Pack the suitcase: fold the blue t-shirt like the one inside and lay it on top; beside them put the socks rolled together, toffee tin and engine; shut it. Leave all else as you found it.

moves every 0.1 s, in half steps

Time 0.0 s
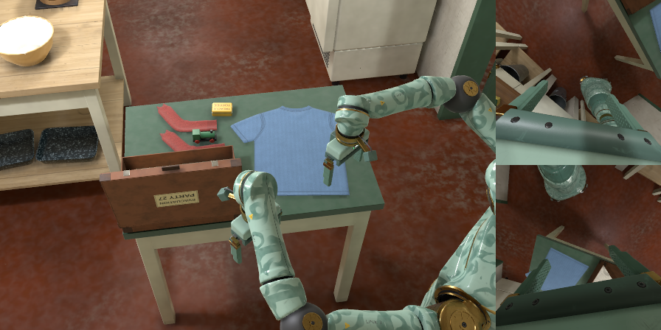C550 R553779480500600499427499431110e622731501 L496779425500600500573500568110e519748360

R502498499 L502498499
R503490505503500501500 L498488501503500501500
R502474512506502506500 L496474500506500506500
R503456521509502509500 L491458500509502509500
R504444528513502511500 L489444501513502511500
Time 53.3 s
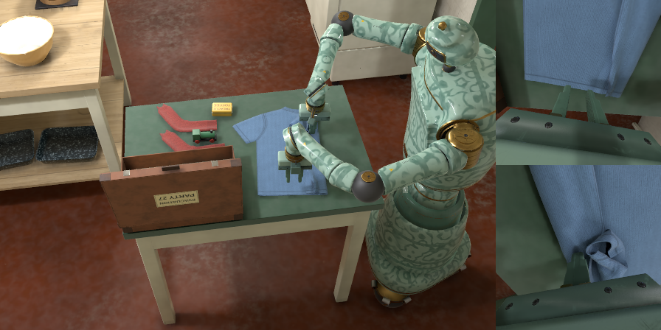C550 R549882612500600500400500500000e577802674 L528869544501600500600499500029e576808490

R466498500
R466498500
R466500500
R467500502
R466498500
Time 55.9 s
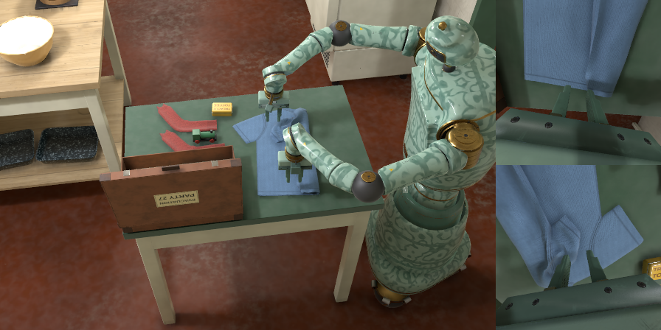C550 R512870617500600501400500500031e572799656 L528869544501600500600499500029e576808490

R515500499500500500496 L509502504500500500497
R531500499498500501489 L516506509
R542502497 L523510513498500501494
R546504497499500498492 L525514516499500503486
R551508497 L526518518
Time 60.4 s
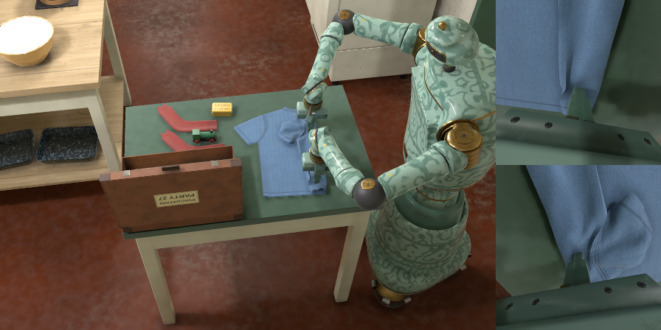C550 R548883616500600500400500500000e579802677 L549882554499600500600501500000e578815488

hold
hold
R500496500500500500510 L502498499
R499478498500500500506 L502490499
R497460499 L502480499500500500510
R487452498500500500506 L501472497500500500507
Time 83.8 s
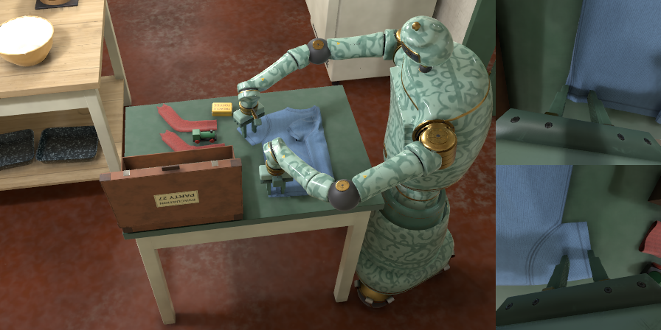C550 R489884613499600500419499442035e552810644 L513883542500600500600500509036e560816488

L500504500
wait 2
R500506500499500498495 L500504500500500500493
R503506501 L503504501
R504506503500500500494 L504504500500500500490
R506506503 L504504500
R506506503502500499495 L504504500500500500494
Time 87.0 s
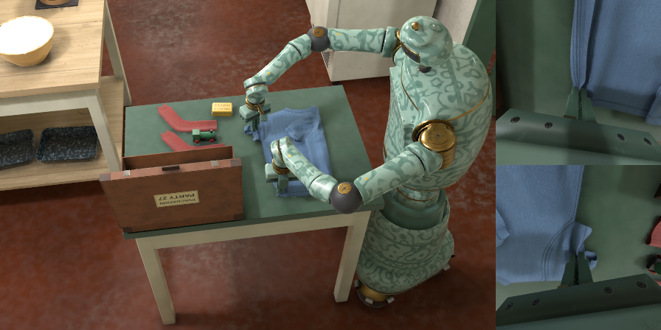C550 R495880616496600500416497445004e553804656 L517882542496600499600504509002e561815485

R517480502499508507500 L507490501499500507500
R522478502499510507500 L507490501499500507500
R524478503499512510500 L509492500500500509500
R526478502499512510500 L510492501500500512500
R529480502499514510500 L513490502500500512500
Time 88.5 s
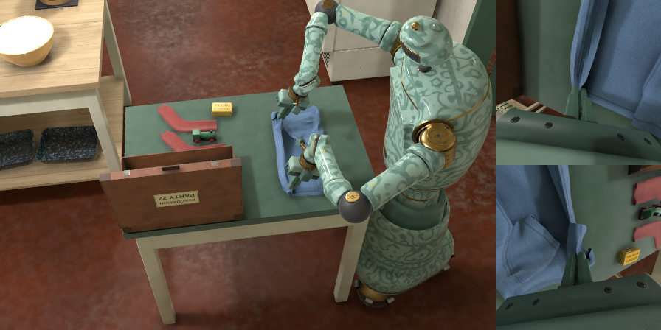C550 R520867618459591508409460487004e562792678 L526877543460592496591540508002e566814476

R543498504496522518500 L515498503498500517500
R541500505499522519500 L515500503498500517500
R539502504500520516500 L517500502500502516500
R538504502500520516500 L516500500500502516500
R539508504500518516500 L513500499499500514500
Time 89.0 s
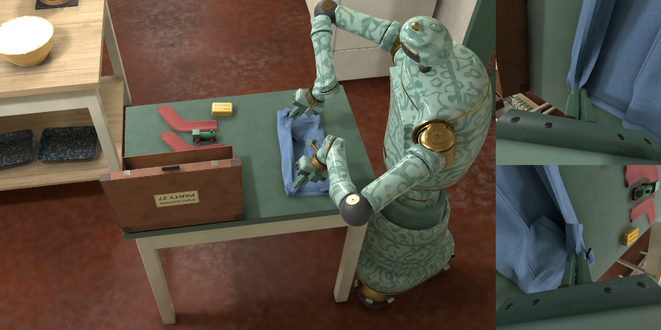C550 R531867619447583515416446505004e561792676 L530877544447584495584554507002e567817475

R536510503499516514500e486492467 L512502500499500514500
R531512503498516513500e484470450 L513504502499500514500
R529510502500516512500e482458434 L512504500498500513500
R527512503500514512500e485464431 L512504500499500510500
R524514503500512509500e488472432 L508504502499500510500
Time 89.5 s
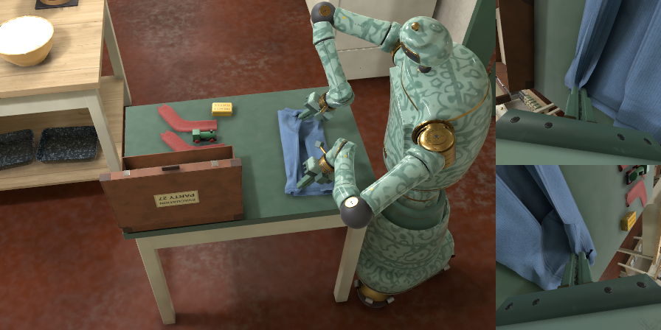C550 R540871620440577523425436517004e557785663 L533878544437578494577563507002e568821476

R522514502500512509500e488476433 L508504502499500510500
R519514501499510507500e492488440 L507504501499500507500
R515514503499508507500e495496453 L506504499499500507500
R515514503498506505500e496498459 L507504501
R513514502500506504500e496504463 L505504502500500504500
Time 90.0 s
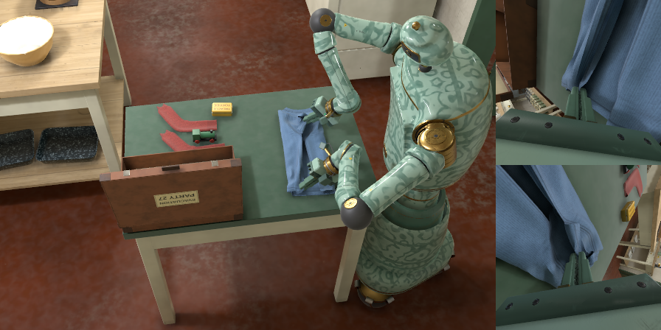C550 R544875620437572527432431524004e555782648 L535879544432573494573568506002e568823477

R509514500500506504500e496504463 L504506500500500504500
R506512499e498504471
R505508502 L502502499499500503500
hold
hold
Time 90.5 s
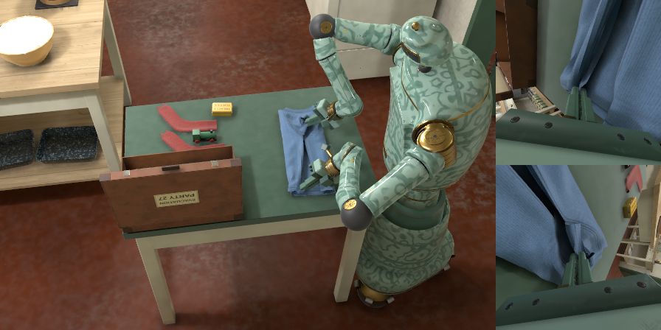C550 R546878621436571529434430526004e554783642 L536880544430571494571570506002e568825477

hold
hold
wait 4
R504498498500502500500 L504498500
R504496498 L507496501
R504496495499500498500 L510496501
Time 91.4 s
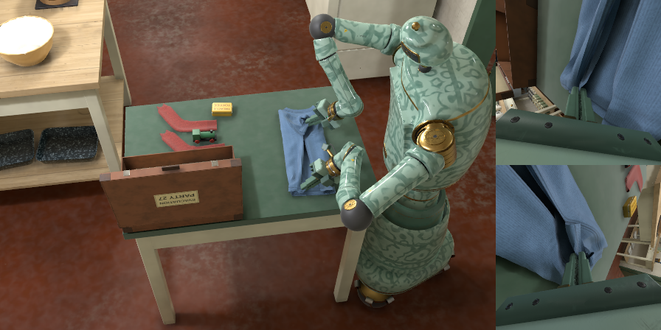C550 R546877620437571529433430526004e554783642 L536880544430571494571570506002e569825477

R504494495498500496500 L510496501
L510496501
R504496498499500498510 L507496501501498502510
L505496502501498502509
L503498501
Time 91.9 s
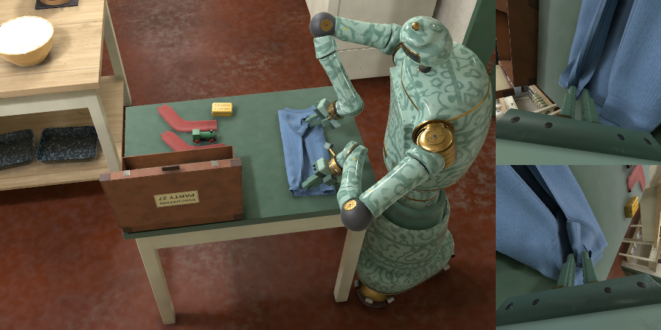C550 R547876619438573529432432527014e554782643 L538879544430571493570571507011e569826477

hold
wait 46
L503498501499500498504
R508498498497502495500 L519494501499500494500e495492503
R516498496493502488503 L534490504500500488503
R519496494491500484500 L540488506503500485500
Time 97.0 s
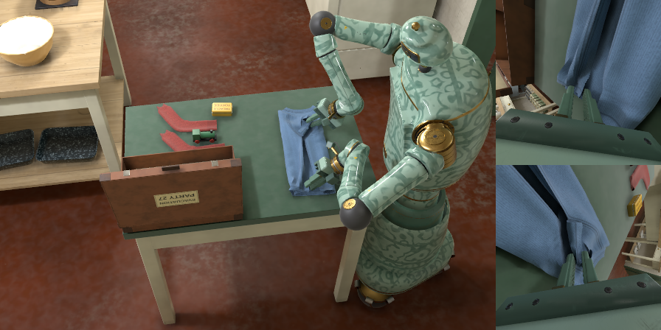C550 R548876619441576527429435529017e554782646 L542878545433574493574567507017e568825478

R518496492493500483500 L535490506501500481500
R518496492492500482500 L530492504500500479500
R520494491489500481504 L526490506502500478504
R520492491489500481500 L521488505504498477500
R518492492491500480500 L514486504504496477500
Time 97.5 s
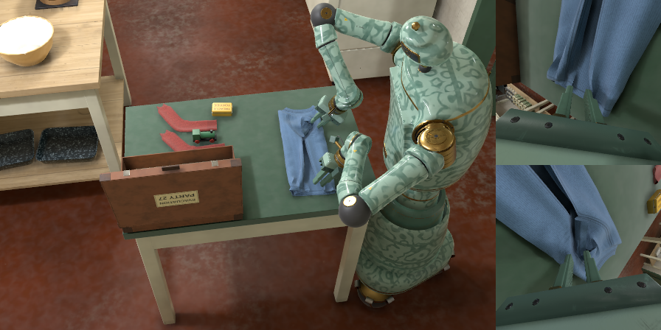C550 R553875617455587520420451534021e556781656 L550875546448585495585552508021e567821478

R513490495491500480500 L509486504503496476500
R508488498490502478504 L508486507503496476504
R503486501488504479500 L509484509504496475500
R499482503489506481503 L508480510504496475500
R492478507489506481500 L505480509503496476500
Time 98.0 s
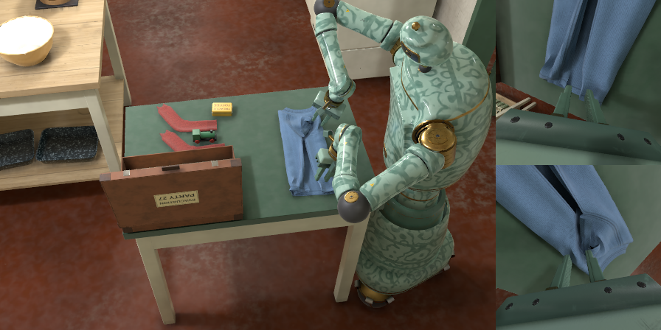C550 R555871616473595513413470540028e560781669 L552871548469595496594531513025e565815477

R489476508489506481500 L504480511504496477504
R486476512489508481500 L504478511505498479500
R483474514490508482504 L504478511504498477500
R479472516490506482500 L501478511503496480500
R477472517491504484500 L500480512501496481503
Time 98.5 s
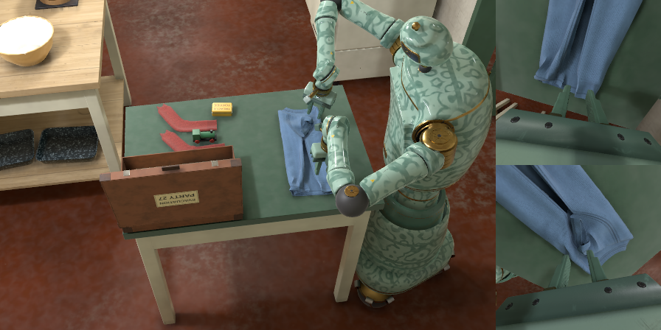C550 R551865619491599504412490547032e567780681 L553866551489599499598511517029e563810479

R476474515492504486500 L500482512502498483500
R478476514493506488500 L499482510503498485500
R487484509 L501488506501498490500
L501496502
R500500500502500499500
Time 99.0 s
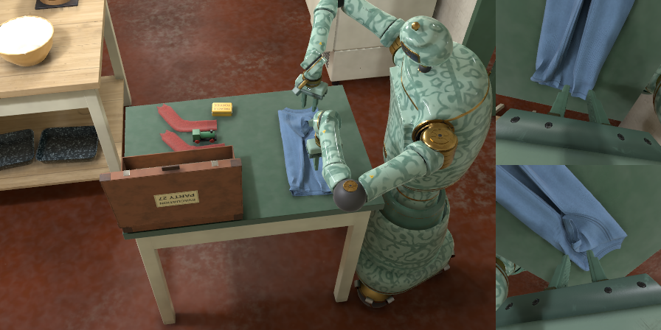C550 R546860622499600500413500550032e570779686 L552862553500600500598500518032e562807481

hold
R500500500500500500500
hold
B499497501
B497490503
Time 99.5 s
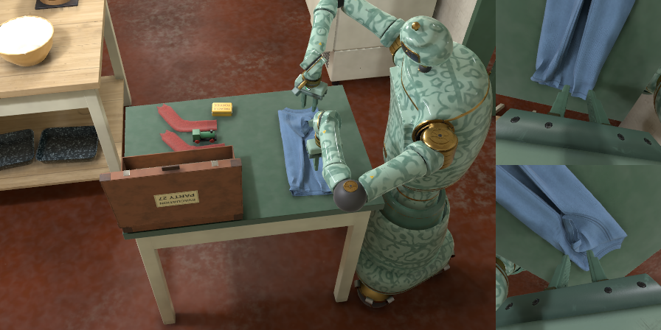C550 R546860622500600500413500550032e570779686 L552863553500600500598500518032e562807481

B496483505
B494477506
B492471508
B491465510
R503498501 B490460512
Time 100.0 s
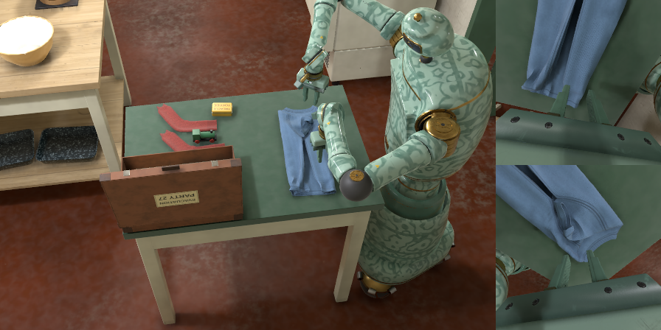C550 R548860633500600500412500547032e570779697 L557863564500600500598500521032e568807492

B488455513
B487451514
B486449515
B486446516
B486445516
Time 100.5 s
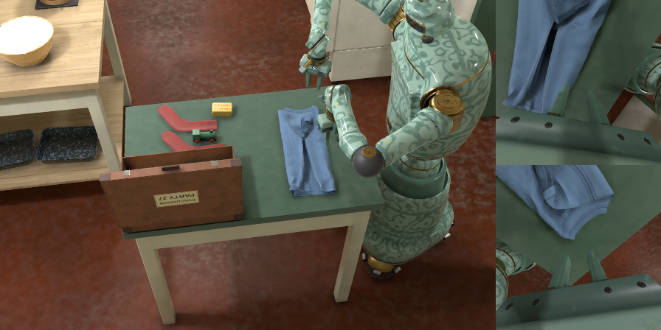C550 R553860654500600500410500543032e571779719 L565863585500600500596500526032e580807515

B486445515
B486446515
B486447515
B487450515
B488453514
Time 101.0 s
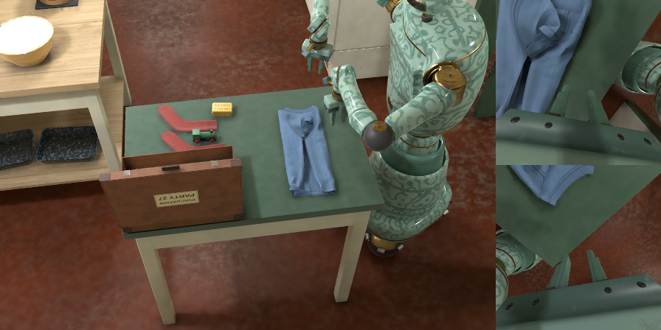C550 R556860677500600500407500537032e570779743 L572863609500600500595500532032e591807539

B489457512
B490461511
B491467509
B493473508
B494479506
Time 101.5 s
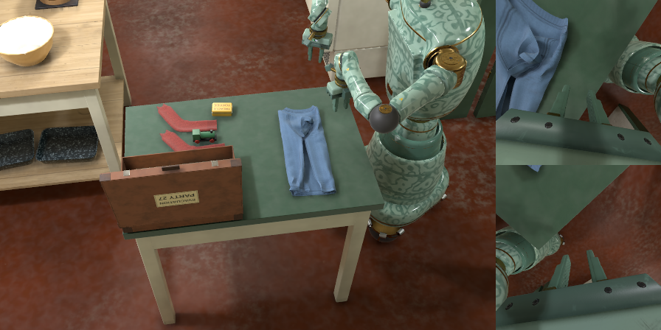C550 R557860693500600500406500534032e569779759 L575863626500600500594500535032e598807557

B496486504
B498493502
B500495503
B501492509
B502483518
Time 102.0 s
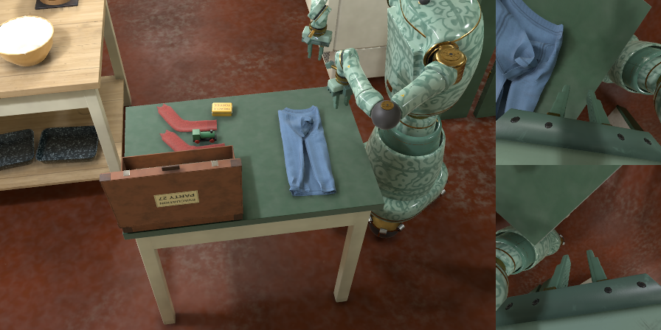C550 R556860696500600500405500532032e567779763 L576863629500600500593500537032e600807561

B503474528
B505466536
B506459544
B507452551
B508446557
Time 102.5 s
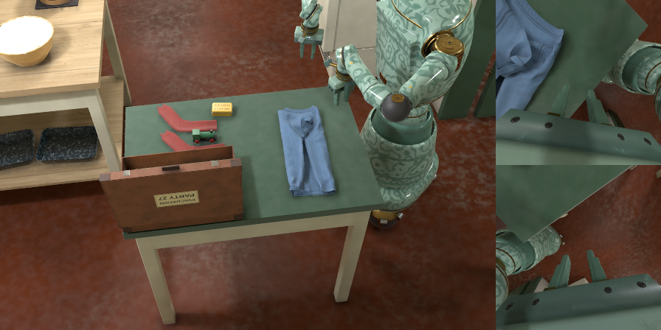C550 R548860698500600500402500518032e549779766 L577863635500600500587500550032e610807570

B509441562
B510438567
B511436569
B511434571
B511434571
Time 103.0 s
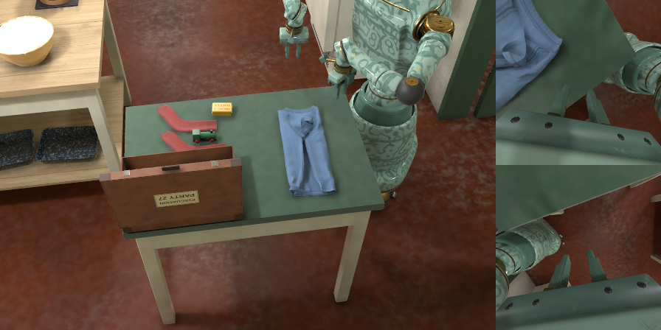C550 R532860698500600500400500493032e517779764 L576863644500600500571500570032e624807590

B511434571
B511436568
B510439565
B509443561
B508449554
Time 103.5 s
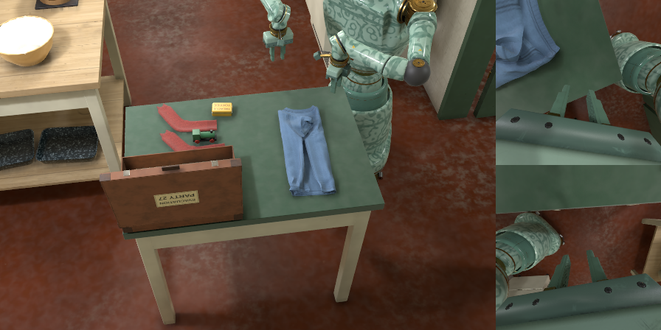C550 R517860695500600500405500468032e485779754 L573863653500600500552500586032e633807613

B507455548
B505462541
B504469533
B503477524
B502485516
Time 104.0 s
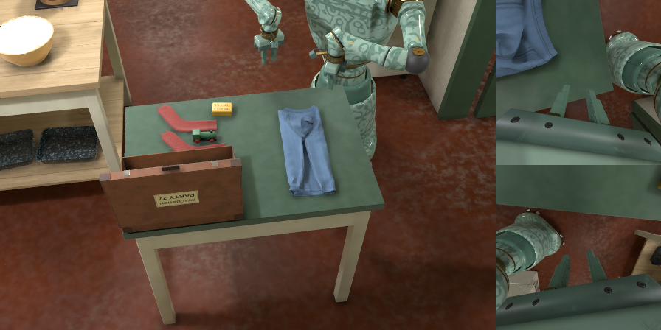C550 R509860691500600500411500455032e469779745 L570863658500600500539500592032e636807626

B501494507
B502494507
B505486517
B510475531
B514466543
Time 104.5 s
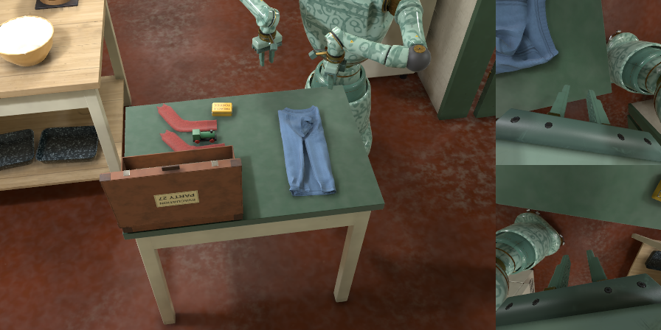C550 R506860687500600500414500450032e463779739 L570862658500600500533500594032e636807631

B518458554
B521452563
B523447569
B525443573
B527441576
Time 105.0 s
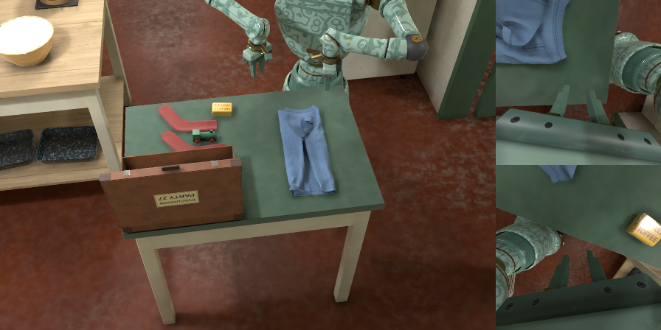C550 R497860670500600500428500431032e442779710 L565863657500600500510500600032e637807646

B526442575
B525444572
B523448567
B521453561
B517460551
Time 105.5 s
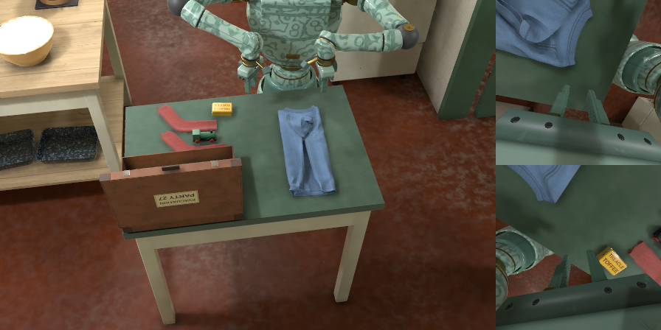C550 R491860648500600500448500414032e428779673 L560863653500600500484500599032e633807661

B513468541
B509478528
B505488515
hold
hold
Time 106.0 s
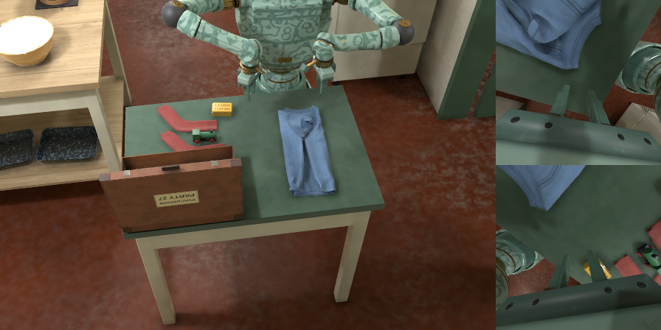C550 R490860640500600500456500410032e426779660 L559863652500600500475500597032e630807666

hold
hold
hold
B501500500
B504501501
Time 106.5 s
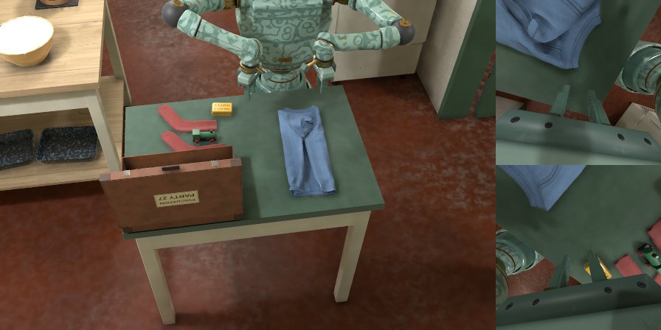C550 R491860641500600500456500410032e426779660 L559863652500600500475500597032e630807666

B509501502
B514502502
B518502502
B520503503
B521503504
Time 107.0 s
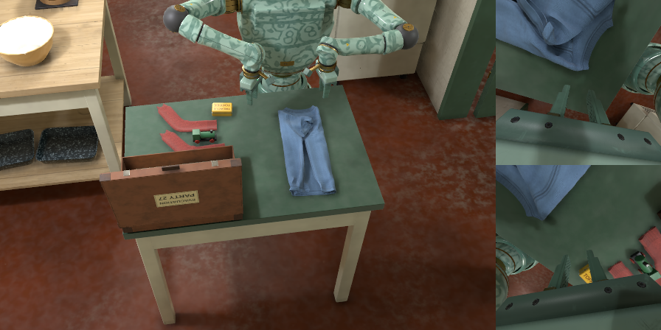C550 R493860633500600500457500410032e428779651 L562863644500600500474500597032e633807660

B521503503
B520502503
B518502503
B515502502
B511502501
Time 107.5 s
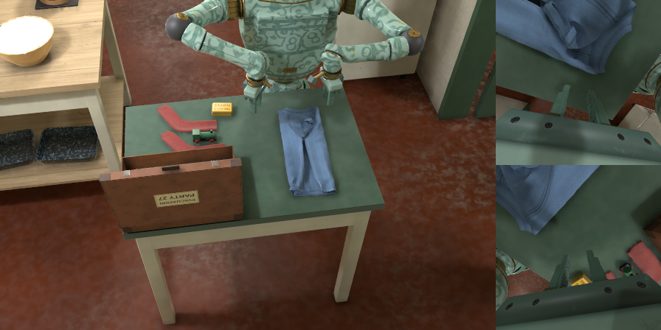C550 R496860622500600500458500409032e431779640 L565863635500600500473500596032e636807651

B506501501
hold
hold
hold
hold
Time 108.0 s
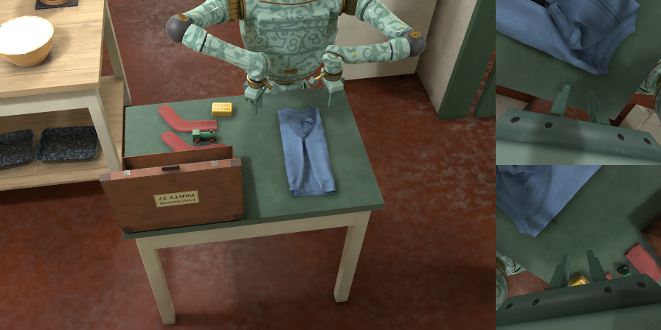C550 R497860621500600500458500409032e432779639 L565863633500600500473500596032e636807649

hold
R500498512500510500500 L496500502500502500500
R500498521500518500500 L491502505499504503500
R499500523500522500500 L489506506499504503500
R498500526500524500500 L489506508499506503500
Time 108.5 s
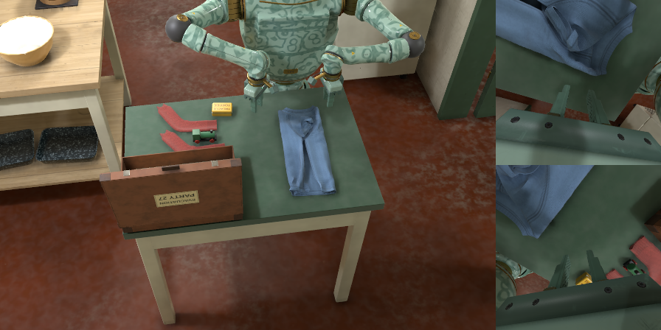C550 R497860624500600500449500414032e431780639 L564863634499600500475500597032e636808649

R498500526500526500500 L484506509499506503500
R501500527500526500500 L482508510500506504500
R501502527500526500500 L482510510498508505500
R501500527500528500500 L481510511498510505500
R501500527500528500500 L481508511498510505500
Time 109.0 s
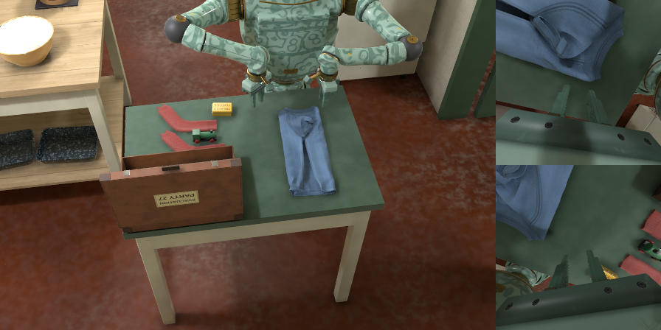C550 R497860631500600500429500430032e430781639 L560866636495600500482500598032e634812648

R501500527500528500500 L481508511498508505500
R503502526500530500500 L482508510500508504500
R502502524500532500500 L482508510499508503500
R503502521500532500500 L483508507499506503500
R504500520500532500500 L486508508499506503500
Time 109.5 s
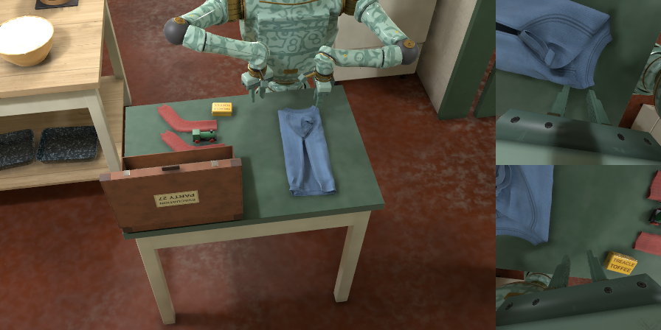C550 R497861637500600500412500453032e429783639 L555868639492600499489500599032e631815647

R505500518500532500500 L489506506499504503500
R506502515500532500500e504504495 L492504507499504503500
R506502511500534500500e504502495
R507502508500534500500e506508494
R507502505502534499500e504508495
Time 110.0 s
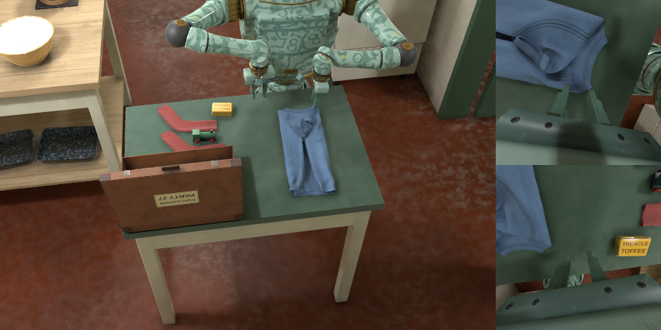C550 R499861641500600500402500482032e431785638 L553869640490599499492500600032e631816647

R508502502501534497500
R510502501501534497500
R511504503502534499500
R510504501502536499500
R512504500501536497500
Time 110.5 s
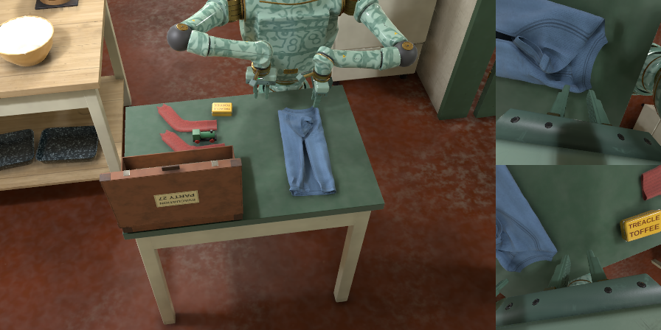C550 R502862641501600502401501515032e432788636 L553869640490599499492500600032e631816647

R512502500501534497500
R511504503504534498500
R513504502502536499500
R514504501502536499500
R513504499501534497500
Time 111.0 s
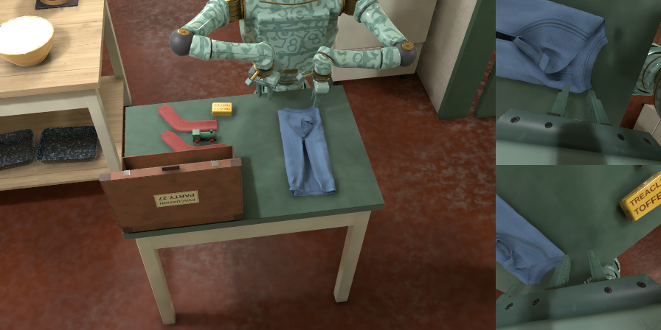C550 R505863641503600503412502547032e433792635 L553869640490599499492500600032e631816647

R513504499501534497500
R513506499502534499500
R513506499502532499500e511508494
R515506499501532497500e509508495
R515504499501532497500 L498500501
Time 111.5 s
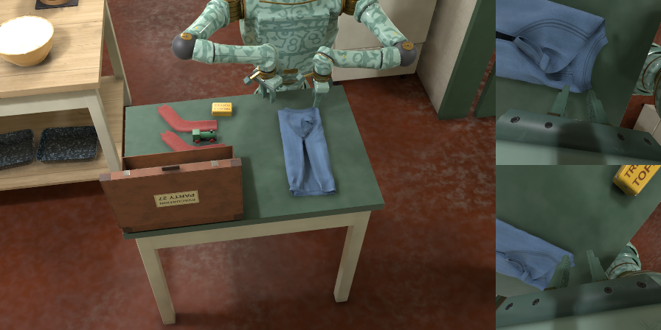C550 R509865641506600503431502572032e435795633 L553869640490599499492500600032e631816647

R515504499502532499500
R514506497502530499500
R514506497501530497500
R515506499501530497500
R514506497502528499500
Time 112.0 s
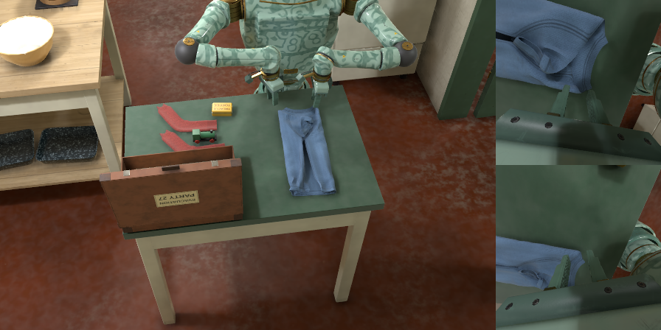C550 R513867640508600502454502589032e438799632 L553869640490599499492500600032e631817647

R515504494502526499500
R515504494501526497500
R514504497501526497500
R514506497502526499500
R515506494500524500500
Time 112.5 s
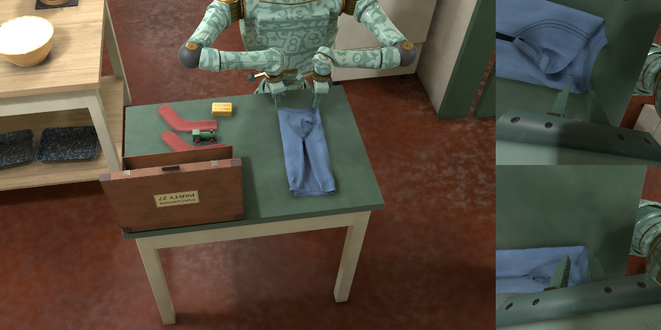C550 R516868638510600502478500597032e440803631 L553869640490599499492500600032e631817647

R514504492500522500500
R511504496502520499500
R507502496501514497500
hold
hold
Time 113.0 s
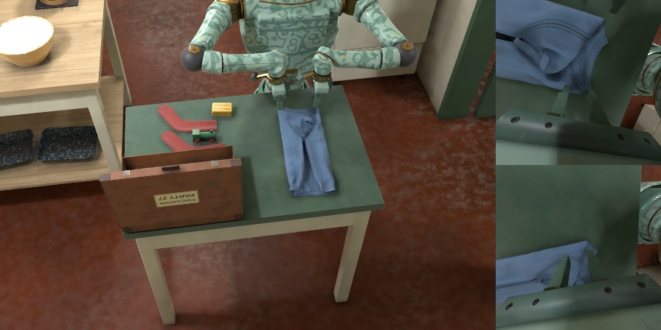C550 R519869637511599501493500600032e442805630 L553869640490599499492500600032e631817647

hold
R501508502 L500506500
R504518503 L498516501
R504526503e510508497 L498526501
R505530502 L496530500
